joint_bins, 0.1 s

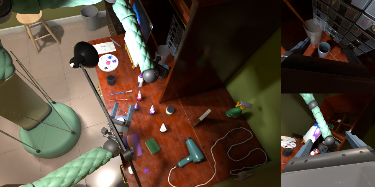R joints 74 5 -113 76 -144 -59 -5, 651 349 1049, -39 86 32, 74 9 67, 110. L joints 46 73 -78 95 23 -98 -51, 621 788 902, -7 87 -49, 100 8 0, 110. Torso joints 834. Camera 890 104 1877, -23 38 -89, 78 62 6

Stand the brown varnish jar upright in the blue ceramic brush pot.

128 128 128 128 128 128 128 254 128 128 128 128 128 127 128 255 128
